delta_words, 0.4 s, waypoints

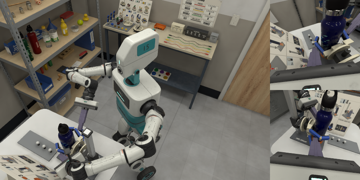R -272 989 645, -20 60 -77, -97 0 25, 0. L -344 1013 486, -56 60 56, 70 0 71, 0. Base. Camera 1134, 3 72 70, 100 -4 0

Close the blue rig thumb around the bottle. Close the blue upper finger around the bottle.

R left 22 near 16 tipaway 0 L right 1 away 14 tipaway 0
